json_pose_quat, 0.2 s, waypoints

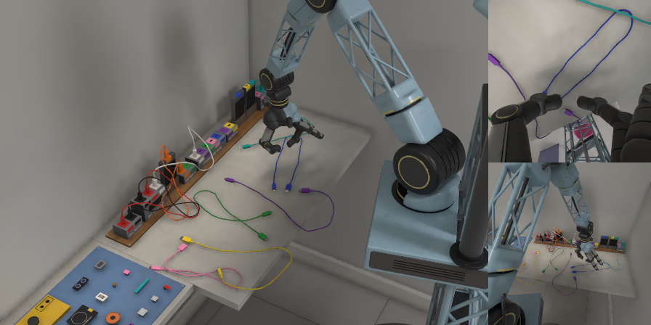R 511 -369 925, -9 -4 -99, -72 -69 9, 24, tips 0 -25 158, 30 125 157, 0 23 160, -30 125 157. Base. Camera 116 1435 2290, 22 -76 -61, -96 -27 -2
{"arm": {"position": [0.511, -0.369, 0.925], "rotation": [0.037, 0.918, -0.393, -0.035], "gripper": 0.024, "thumb": [0.000, -0.025, 0.158], "index": [0.030, 0.125, 0.157], "middle": [0.000, 0.023, 0.160], "ring": [-0.030, 0.125, 0.157]}, "base": [0.000, 0.000, 0.000]}

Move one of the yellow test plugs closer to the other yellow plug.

{"arm": {"position": [0.520, -0.318, 0.925], "rotation": [0.020, 0.968, -0.248, -0.031], "middle": [0.000, 0.022, 0.160]}}
